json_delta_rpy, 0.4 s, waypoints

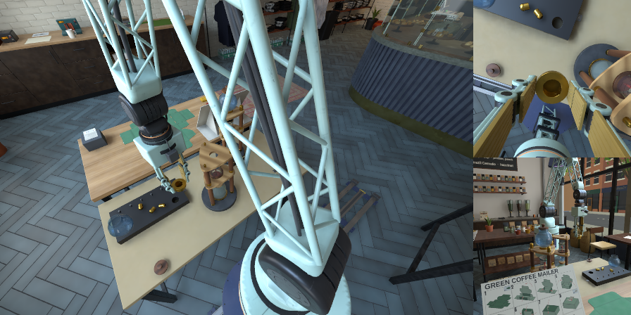R 491 114 1079, -2 1 -100, 20 -98 -2, 55. Base. Camera 43 163 1661, 53 -40 -75, -60 -80 0

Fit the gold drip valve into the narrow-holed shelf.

{"arm": {"position": {"x": 21.6, "y": -119.0, "z": 93.2}, "rotation": {"roll": -1.4, "pitch": 0.2, "yaw": 0.0}, "grip": 0.26}, "base": {"forward": 0.0, "left": -0.1, "turn_left": 0.0}}
